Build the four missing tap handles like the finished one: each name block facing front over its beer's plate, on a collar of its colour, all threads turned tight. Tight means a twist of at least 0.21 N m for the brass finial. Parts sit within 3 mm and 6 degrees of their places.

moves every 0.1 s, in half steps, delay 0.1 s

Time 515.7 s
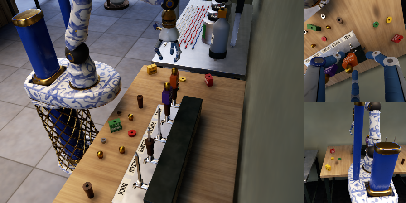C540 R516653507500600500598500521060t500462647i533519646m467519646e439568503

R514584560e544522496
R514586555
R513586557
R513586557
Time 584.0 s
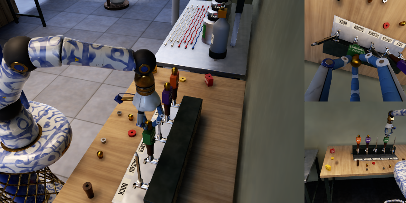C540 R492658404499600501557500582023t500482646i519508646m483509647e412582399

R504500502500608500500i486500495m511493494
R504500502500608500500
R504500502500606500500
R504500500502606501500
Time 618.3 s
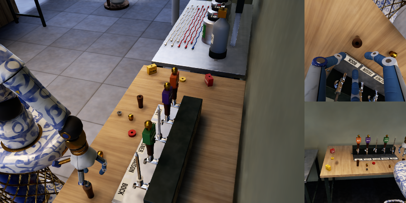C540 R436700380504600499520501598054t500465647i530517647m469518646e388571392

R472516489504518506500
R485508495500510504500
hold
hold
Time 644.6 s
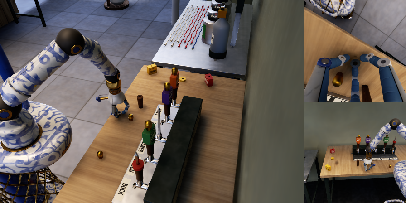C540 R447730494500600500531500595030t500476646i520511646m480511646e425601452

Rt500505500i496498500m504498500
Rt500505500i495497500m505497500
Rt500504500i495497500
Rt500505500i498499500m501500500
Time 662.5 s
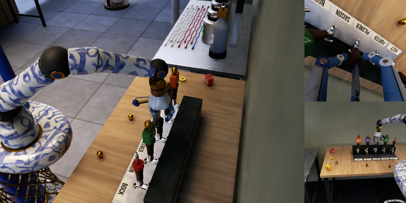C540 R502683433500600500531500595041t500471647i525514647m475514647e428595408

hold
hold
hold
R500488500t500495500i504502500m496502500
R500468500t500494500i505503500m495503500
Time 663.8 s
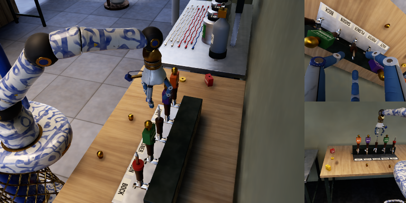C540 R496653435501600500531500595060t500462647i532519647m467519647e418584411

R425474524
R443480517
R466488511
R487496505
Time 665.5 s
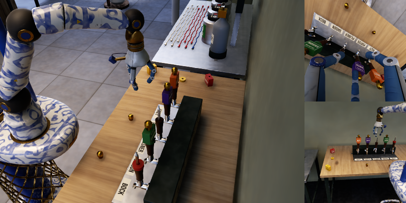C540 R484647452500600500531500595060t500462647i532519647m467519647e408572424

B504540499
B504543499
B504546500
B505548500
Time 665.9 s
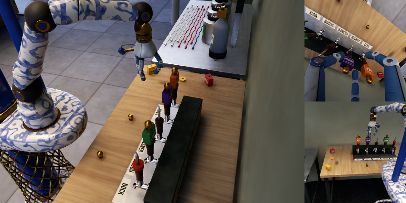C540 R491647468500600500531500595060t500462647i532519647m467519647e415572440

B505550500
B505552500
B505553499
B505554499
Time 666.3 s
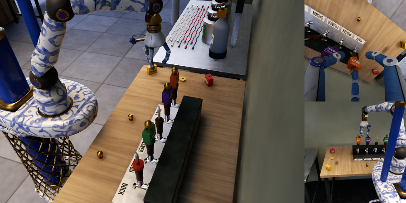C540 R500647488500600500531500595060t500462647i532519647m467519647e424572461

B505554500
B505555500
B506555500
B506554499
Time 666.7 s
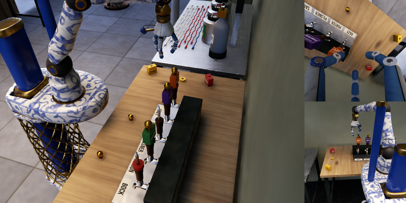C540 R510647511500600500531500595060t500462647i532519647m467519647e434572483

B505553499
B504552500
B505550500
B505547500
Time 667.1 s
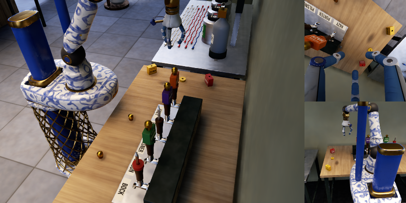C540 R520647532500600500532500595060t500462647i532519647m467519647e444572505

B504545500
B504542499
B504539499
B504536500
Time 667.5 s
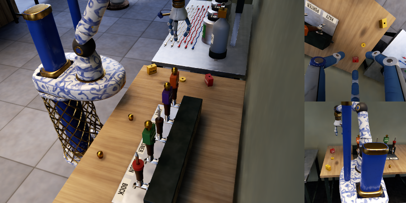C540 R528647551500600500532500595060t500462647i532519647m467519647e453572523

B503532500
B502528500
B502524500
B502519500
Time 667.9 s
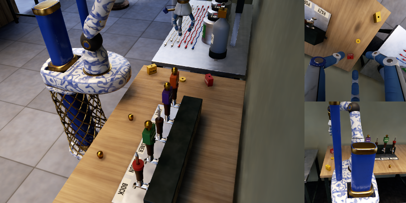C540 R535647565500600500532500595060t500462647i532519647m467519647e460572539

B502515500
B501511500
B500506500
hold
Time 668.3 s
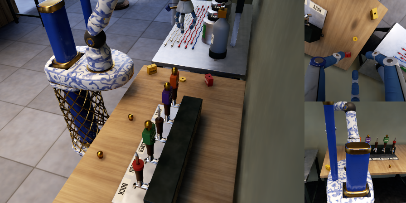C540 R538647571500600500532500595060t500462647i532519647m467519647e462572543

hold
hold
hold
hold
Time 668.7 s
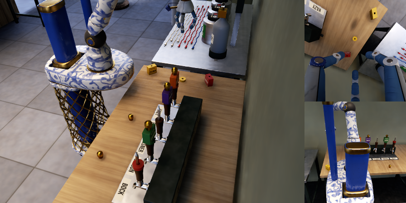C540 R538647571500600500532500595060t500462647i532519647m467519647e462572543

hold
R500522500
R500548500
R501574498
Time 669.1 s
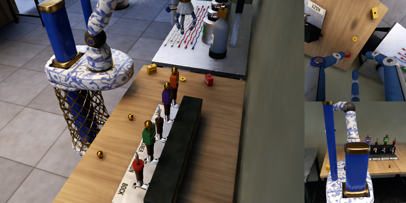C540 R538650571500600500532500595060t500462647i532519647m467519647e462573543

R501594498
R499604497
R499606497
R499604497
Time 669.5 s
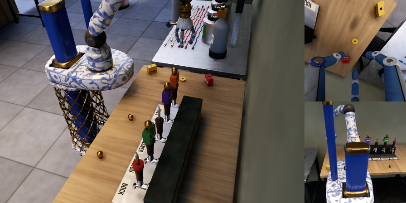C540 R538671570500600500532500595060t500462647i532519647m467519647e467576542

R499604497
R500606500
R501604498
R499602497
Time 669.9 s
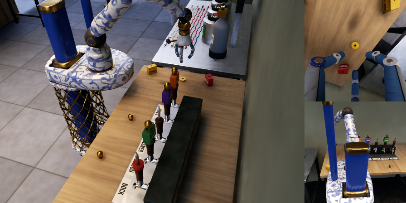C540 R537695570499600500531500595060t500462647i532519647m467519647e477583541

R499598497
R498578499
R500552500
R500526500
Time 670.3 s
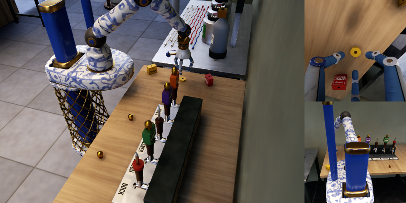C540 R537715570500600500531500595060t500462647i532519647m467519647e486593542

hold
hold
hold
hold
R504518500t500502500i498499500m502499500
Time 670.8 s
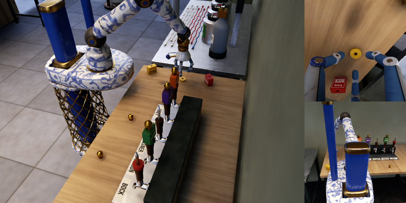C540 R537717570500600500531500595060t500462647i532519647m467519647e488595543

R506538501t500505499i494496498m507496498
R505550503t500501500i498499500m502499500
R504552502t500504499i494497499m506497499
R500540500t500500501i501501501m498501501
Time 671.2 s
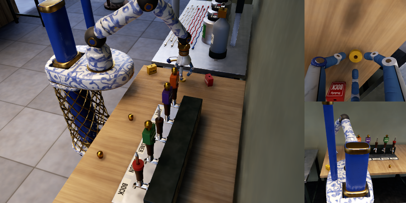C540 R538725570500600500531500595052t500465646i529517646m471517646e491600544

R498526499
R497512501
Ri502501500
R500500500
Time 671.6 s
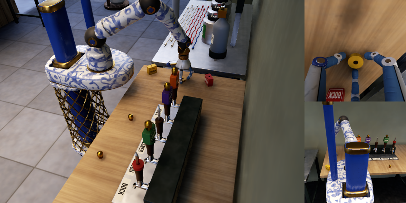C540 R538730570500600500531500595053t500465647i529517647m470517647e494604545

hold
Rt500504500i498498500m503498500
Rt500506500i496497500m505497500
Rt500506500
Rt500506500i496498500m505497500
Rt500506500i496498500m505497500
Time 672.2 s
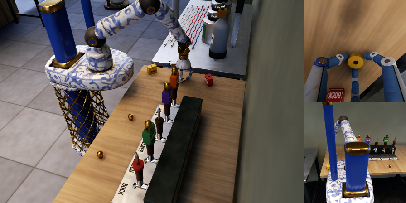C540 R538730570500600500531500595045t500470647i527516647m473515647e494604545

Rt500506500i496498500m505497500
Rt500506500i496498500m505497500
Rt500502499i499500500m502499499
Rt500505498i495497498m506496497
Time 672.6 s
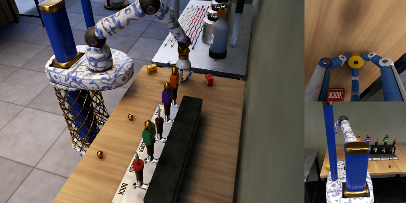C540 R538730570500600500531500595037t500476648i524514647m477513647e494604545

Rt500508496i490494496m510494495
R500496500t500510496i488493495m512492495
R501478498
R498456495
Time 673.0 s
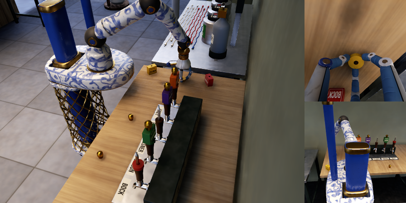C540 R538729570500600500531500595035t500477647i523513646m478513646e494603545

R491436476
R487422452
R484420440
R482422434
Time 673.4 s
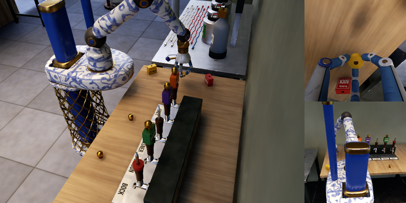C540 R536715563501600500531500595035t500477647i523513646m478513647e487594540

R483422432499500502500
R481422432
R481424432
R481424432
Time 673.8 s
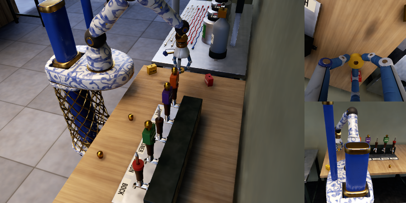C540 R532697548500600500531500595035t500477647i523513646m478513647e474583532

R482424434
R482424434
R483422432
R481424432
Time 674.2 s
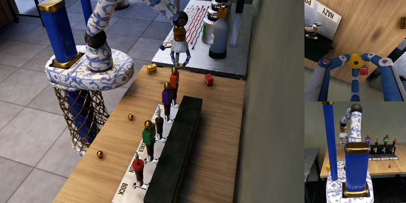C540 R528680533500600500532500595035t500477647i523513646m478513647e461575528

R481424433
R482424434
R482424434
R481424432
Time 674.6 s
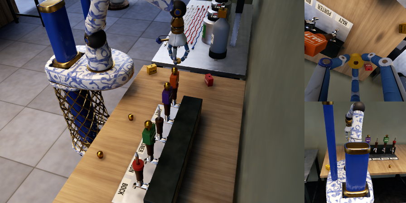C540 R524663518500600500532500595035t500477647i523513646m478513647e450570528

R480426429
R480434424
R478460415
R476486405e492510465
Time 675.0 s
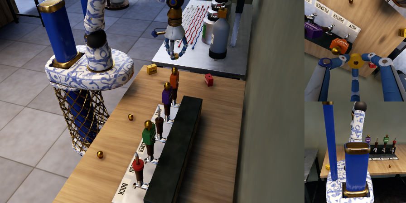C540 R520648502500600500532500595035t500477647i523513646m478513647e444568528

R474498400
R473502399
R473502399
R473500399
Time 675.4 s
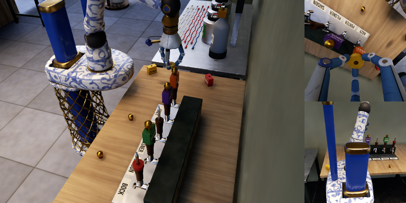C540 R514647480500600501532499595035t500477647i523513646m478513647e444571519

R473502399
R473504401
R473508401
R473512401
